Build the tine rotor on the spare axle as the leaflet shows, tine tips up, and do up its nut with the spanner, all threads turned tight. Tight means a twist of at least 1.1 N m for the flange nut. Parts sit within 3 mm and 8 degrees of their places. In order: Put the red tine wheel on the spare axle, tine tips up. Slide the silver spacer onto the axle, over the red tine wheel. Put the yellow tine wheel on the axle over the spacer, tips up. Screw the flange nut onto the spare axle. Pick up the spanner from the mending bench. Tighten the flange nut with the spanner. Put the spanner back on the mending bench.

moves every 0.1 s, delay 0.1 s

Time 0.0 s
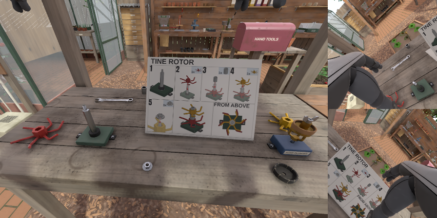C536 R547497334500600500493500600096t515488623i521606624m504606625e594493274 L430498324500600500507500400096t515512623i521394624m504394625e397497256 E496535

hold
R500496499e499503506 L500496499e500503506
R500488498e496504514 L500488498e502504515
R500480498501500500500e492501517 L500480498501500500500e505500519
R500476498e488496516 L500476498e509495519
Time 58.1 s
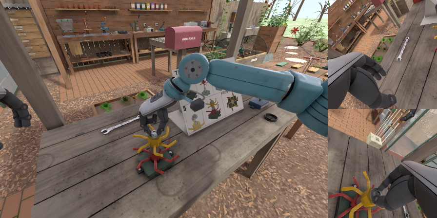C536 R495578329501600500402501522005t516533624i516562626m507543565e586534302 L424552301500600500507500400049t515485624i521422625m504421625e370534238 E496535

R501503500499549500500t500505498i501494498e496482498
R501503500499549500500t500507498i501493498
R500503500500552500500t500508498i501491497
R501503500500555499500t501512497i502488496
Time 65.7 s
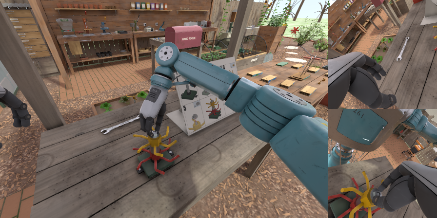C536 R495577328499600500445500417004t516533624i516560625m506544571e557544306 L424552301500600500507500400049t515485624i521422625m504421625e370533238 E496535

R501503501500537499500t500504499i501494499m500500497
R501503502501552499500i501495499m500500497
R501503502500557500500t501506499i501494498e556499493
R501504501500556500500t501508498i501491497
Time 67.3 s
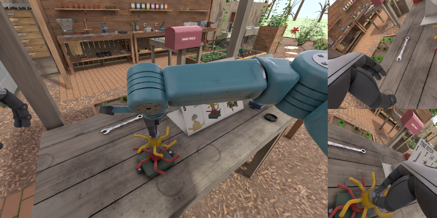C536 R495578329499600499534501594005t515532624i516559625m506545564e557524303 L424552301500600500507500400049t515485624i521422625m504421625e370533238 E496535

R501502500501532499500t500501500i500499500m500500499e470482490
R501501500500512500500t500499500i500501500
R501500500i500501500
Rt501499500i500502500
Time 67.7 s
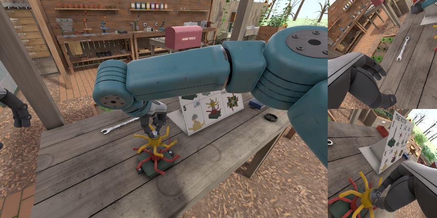C536 R495578329500600499567501574007t514530625i516560625m506545563e550519300 L424552301500600500507500400049t515485624i521422625m504421625e370534238 E496535

Rt500498500i500503500
hold
R500500500501495500500i500502500m500500502
R500500500501476500500i499502500m500497504
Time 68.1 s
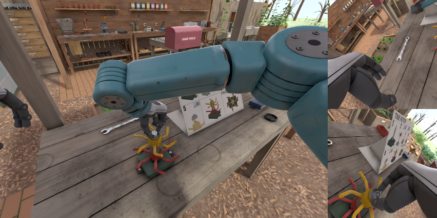C536 R495578329500600500565500576011t515528625i516563625m506545563e550519300 L424552301500600500507500400049t515485624i521422625m504421625e370534238 E496535

R500500501500456500500m500499507e539494502
R501500500500446500500i500501500m500500504
R500500500500444500500m500500503
R500500500499444500500m500500502e551510499
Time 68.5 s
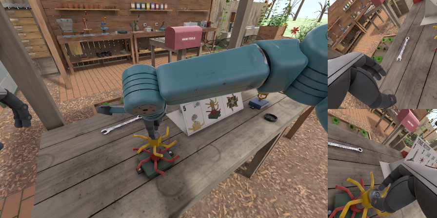C536 R495578329500600500500500600011t515528625i515565625m506543569e568519301 L424552301500600500507500400049t515485624i521422625m504421625e370534238 E496535

R500500500499445500500m500500502
R500500500500447501500m500500502
R500500500500449501500m500500502e531517497
R500500500500451501500m500500502
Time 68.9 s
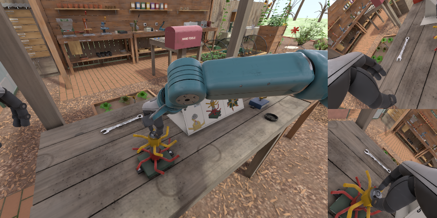C536 R495578328501600500430501571011t515528625i516565625m506543572e584525300 L424552301500600500507500400049t515485624i521422625m504421625e370534238 E496535

R500499501500453501500
R499500501500453500500m500501502e498535508
R499500501500451500500e486544511
R500501500500448500500
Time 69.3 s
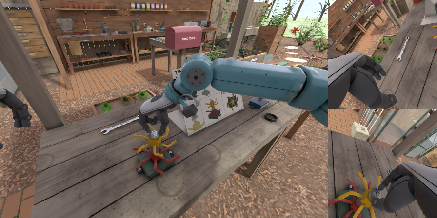C536 R495577328501600500400501510011t515528625i516565625m507543574e584539302 L424552300500600500507500400049t515485624i521422625m504421625e370534238 E496535

R501501500500446500500
R500500499501444500500t501505500i500497500
R499501499501444500500
R499501500501452500500i500496500
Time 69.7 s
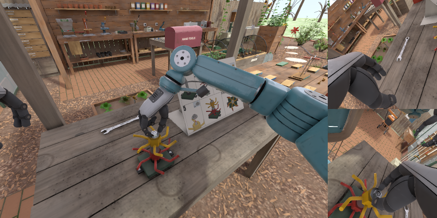C536 R495578328500600500423500436007t515531625i516564625m507543574e566545306 L424552301500600500507500400049t515485624i521422625m504421625e370534238 E496535

R500501500501473499500t500503499i500498499
R501501500501491499500t500507498i500494498m500500498
R501502500t501512496i502490497m500500497
R500502500500509499500t501512496i502489497m500500497
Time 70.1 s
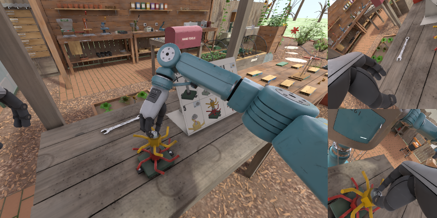C536 R495578328499600500441500419004t515533624i515562625m507544572e558544306 L424552301500600500507500400049t515485624i521422625m504421625e370534238 E496535

R500503501500530499500m500500497e534502500
R501503501501548499500m500500497
R501503501501556499500m500500497
R501503501500557500500m500500497
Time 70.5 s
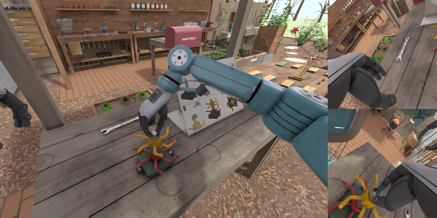C536 R495578328501600500407501465004t515534624i516561625m507544569e575544305 L424552301500600500507500400049t515485624i521422625m504421625e370534238 E496535

R501503501500554500500e539485490
R501503501500551500500t502512497m500500497
R501503501500550500500
R501504501500550500500m500500497e504485497
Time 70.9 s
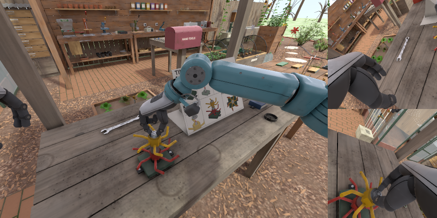C536 R495578328501600500408501538004t515534624i516561625m507544565e587537302 L424552301500600500507500400049t515485624i521422625m504421625e370534238 E496535

R501504501500551500500e490492502
R500504501500553500500e479492505
R500504501500555500500t503512496m500501499e468487506
R501504501500557500500e459483505
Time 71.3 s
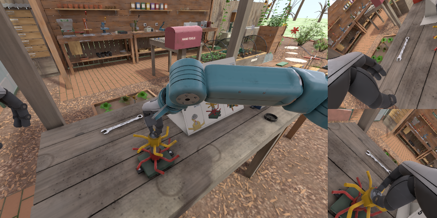C536 R495578328500600499459501591004t515533624i516561625m507544563e579532303 L424552301500600500507500400049t515485624i521422625m504421625e370534238 E496535

R501504501500557499500e452483503
R501504501500557499500e449487501
R501504500500557499500e446480495
R501504501500558499500t502512496e448480491
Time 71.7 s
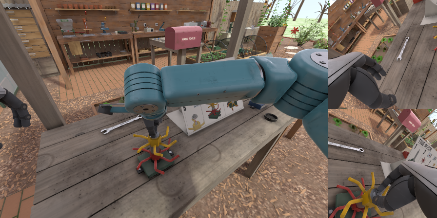C536 R495577328499600499538501592005t515533624i516560624m507545563e559524303 L424551300500600500507500400049t515485624i521422625m504421625e370533238 E496535

R501502501500544499500t501506498i500496499e462490492
R501501500500521500500t500501500i500501500
R501500501501491500500t500499500i500501500e506489497
R501500501501465500500t500499500i500502500e527484498
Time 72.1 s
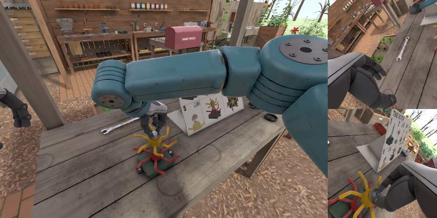C536 R495578328500600499566501576007t515531624i516561624m507545563e550520300 L424552301500600500507500400049t515485624i521422625m504421625e370534238 E496535

R500500501500449500500t500498500i500503500
R500500500500444500500t500499500i500501500
R500500500500443501500
R500500500500443501500i500499500
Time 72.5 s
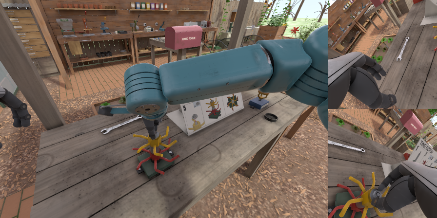C536 R495578328500600499495501600010t515529625i516563624m507545563e569520301 L424552300500600500507500400049t515485624i521422625m504421625e370534238 E496535

R500499500500444501500t500499499m500500502
R500499500500445501500t500499500i499502501m500499506e540517496
R500500500500447501500
R500499500501450501500m500501504
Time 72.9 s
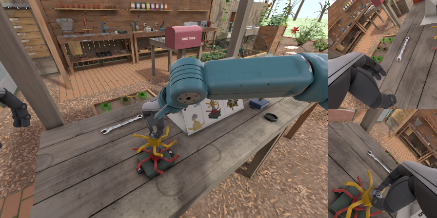C536 R495578328501600499425502566011t515528624i515564625m507544568e585527300 L424551300500600500507500400049t515485624i521422625m504421625e370534238 E496535

R500499501500452501500m500500502
R500500501500452501500m500499503e493534508
R500501500500451500500i500501500m499499504e482537510
R500501500501448500500
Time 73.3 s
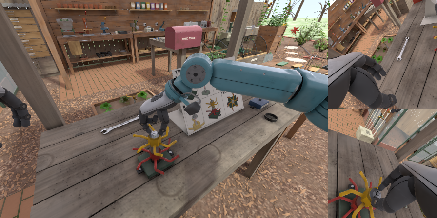C536 R495578328501600499400501503011t515528625i515565625m507543571e584540303 L424552301500600500507500400049t515485624i521422625m504421625e370534238 E496535

R500500500501445500500t500502500i500498500m500500503
R499500500501443500500i500498500
R499501499500445500500t501506499i501494499m500501500
R500501499500462500500t501511497i501489497m500500497
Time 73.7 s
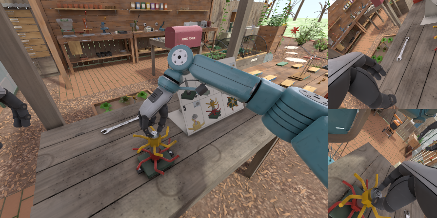C536 R495578328500600500429500430008t515530624i516563625m507543574e564544306 L424552301500600500507500400049t515485624i521422625m504421625e370534238 E496535

R500501500501484500500t501513496i502487496
R501502501m500500497
R501502501501501499500m500500497
R501503501500518499500m500500497e522499500
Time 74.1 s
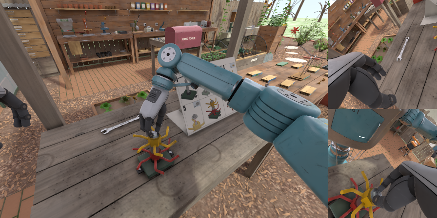C536 R495578328499600500439500421004t516533624i516561625m507544570e559544306 L424552301500600500507500400049t515485624i521422625m504421625e370534238 E496535

R501503501500541499500t500509498i501492498m500500497
R501503501501554499500m500500497
R501503502500557499500t501510497i501490497m500500497
R500503502500555500500t502511496i501488496m500500497e542487490
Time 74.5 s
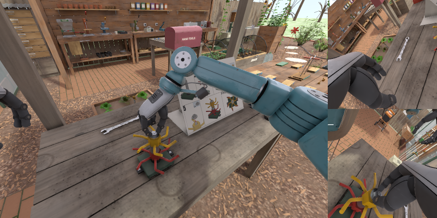C536 R495578328501600500403501476004t515533624i516561625m507544566e578544305 L424552301500600500507500400049t515485624i521422625m504421625e370534238 E496535

R501504501500552501500
R501503501500550501500
R501504501500549500500t501512497m500501499
R501504501500549500500e495488500
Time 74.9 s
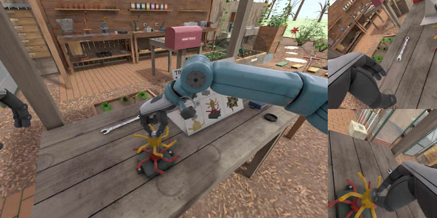C536 R495578329500600500412501547004t515533624i516560625m507544564e587535302 L424552301500600500507500400049t515485624i521422625m504421625e370534238 E496535

R501504501500551500500e486491503
R501504501500554500500e474491506
R501504501500556500500e463487506
R501504501500557500500t501511497i501490497m500501499e456483504
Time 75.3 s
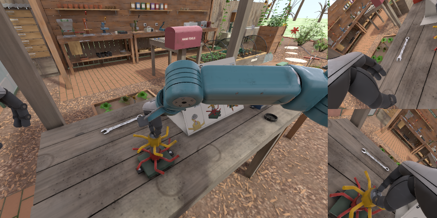C536 R495578329500600499468500595004t515533624i516560625m507545563e577530303 L424552300500600500507500400049t515485624i521422625m504421625e370534238 E496535

R501504501500557499500i501491498e449485502
R501504500500557499500i501492498e448484498
R501504500500558499500t501510497i501493498e448489495
R502504500500554500500t502507498i501495498e454498495
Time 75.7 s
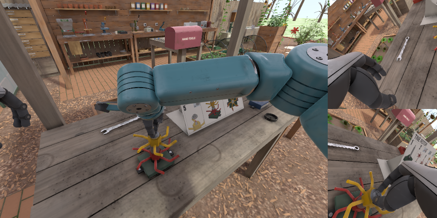C536 R495578329500600499548501588005t515532624i516559625m507545562e556524302 L424552301500600500507500400049t515485624i521422625m504421625e370534238 E496535

R501502500500534500500t500502500i500498500
R501501500500514500500t500499500i500501500
Rt500499500i500501500
Rt501499500i500502500
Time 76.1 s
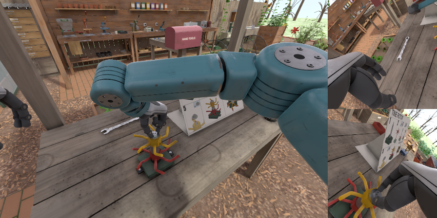C536 R495578328499600499573501569008t514530625i516561625m507546562e549524302 L424552301500600500507500400049t515485624i521422625m504421625e370534238 E496535

Rt500498500i499503500
R500500501t500497500
Rt500498500i500502500
R500500500500496500500m500500501
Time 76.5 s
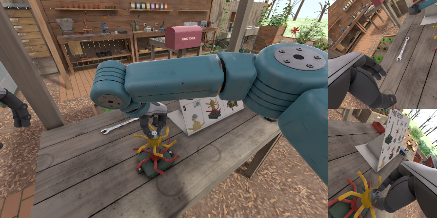C536 R495578329499600500572501569012t514528625i515563625m507546562e549525302 L424552301500600500507500400049t515485624i521422625m504421625e370534238 E496535

R500500500500477500500i500501500m500499505e516485498 Le500500500
R500500501500457500500i500501500m500498507
R501499500500447500500i500501500m500499504
R500500500500445501500m500498504
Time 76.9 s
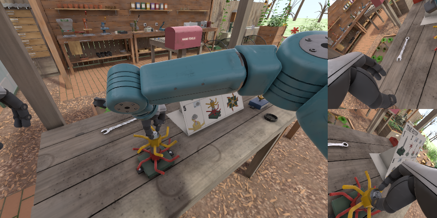C536 R495578329500600499529501596012t515528625i516565625m507544568e561521302 L424552301500600500507500400049t515485624i521422625m504421625e370534238 E496535

R500500500500444501500m500499504
R500500500500445500500
R500500500500446500500e541514496
R500500500500447500500m499501502
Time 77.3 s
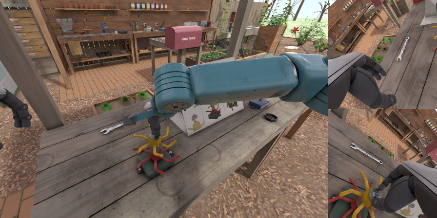C536 R495578329501600500451501587011t515528625i516565625m507543572e580526301 L424552301500600500507500400049t515485624i521422625m504421625e370534238 E496535

R500500500500449501500
R500500501499451501500
R500500501500451500500
R499500501500451500500m500500501e491533507
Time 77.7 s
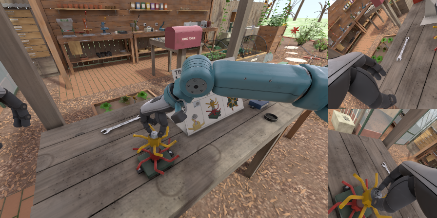C536 R495578328501600500405501532012t515528625i516565625m506543573e587535301 L424552301500600500507500400049t515485624i521422625m504421625e370534238 E496535

R500500500500450500500e480535509
R500501500500448500500
R500501500501445500500t501505500i500497500
R500500499501444500500i500496500
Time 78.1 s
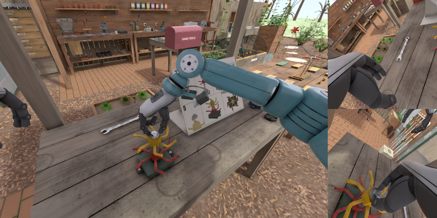C536 R495578328500600500409500459010t515529625i516565625m506543574e574545305 L424552300500600500507500400049t515485624i521422625m504421625e370534238 E496535

R500500499500452500500i500496500
R500501500500473500500t500502499i500498499
R500502501t501508498i501493498m500500498
R501502501t501513496i502489496m500500497
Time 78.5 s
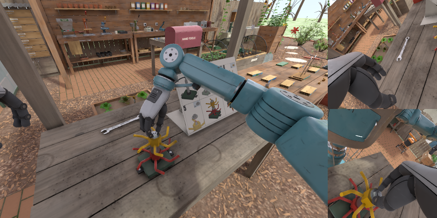C536 R495578328499600499435499424005t516533624i516562625m506543574e561545306 L424552300500600500507500400049t515485624i521422625m504421625e370534238 E496535

R500502500501509499500i502488496m500500497e511498500
R500503501501530499500m500500497
R501503501500548499500m500500497
R501503501500556500500t501512496i501490497m500500497e552498493
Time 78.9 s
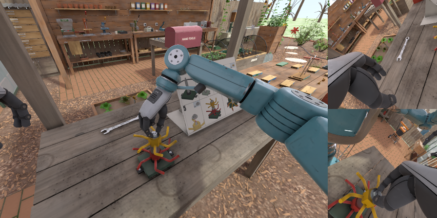C536 R495578328501600500412501452003t515534624i517561624m506543570e572545306 L424552301500600500507500400049t515485624i521422625m504421625e370534238 E496535

R500503501500557500500m500500497
R501503501500554500500
R501503501500551500500m500500497
R501503501500550500500
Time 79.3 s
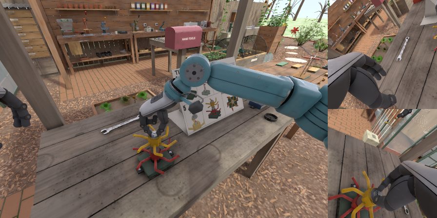C536 R495578328501600500404501528003t515534624i516561625m506544566e586539302 L424552301500600500507500400049t515485624i521422625m504421625e370534238 E496535

R501504501500550500500t503511497m500500497e499488499
R501504501500552500500e487493503
R501504501500555500500e473491506
R501504501500557500500m500501499e464486506
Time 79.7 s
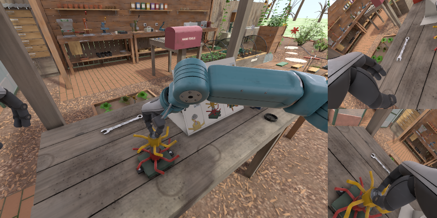C536 R495578329500600499448501586004t516533624i516561624m506544564e581534303 L424552301500600500507500400049t515485624i521422625m504421625e370534238 E496535

R501504501500557500500e455484505
R501504501500558499500e450486503
R501504501500558499500e448477497
R501504500500557499500e446467490
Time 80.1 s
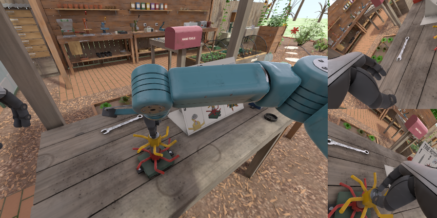C536 R495578328499600499528501596005t515532624i516560624m506545563e562526304 L424552301500600500507500400049t515485624i521422625m504421625e370534238 E496535

R501503501500557499500i501493498
R501502501500541499500t501505498i500497499
R501501501501518500500t500499500i500501500
R501500501501488500500e509495501
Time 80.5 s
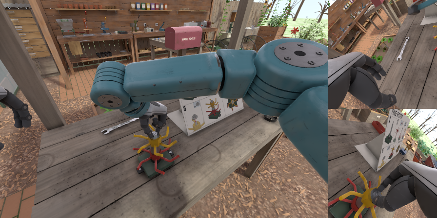C536 R495579329500600499575501566006t515531624i516560624m506545563e548523301 L424552301500600500507500400049t515485624i521422625m504421625e370534238 E496535

R501500501500463500500t501499500i500502500e530486500
R500500500500448500500t501499500i500502500
R500500500500444501500t500499500
R500500500500443501500i500499500
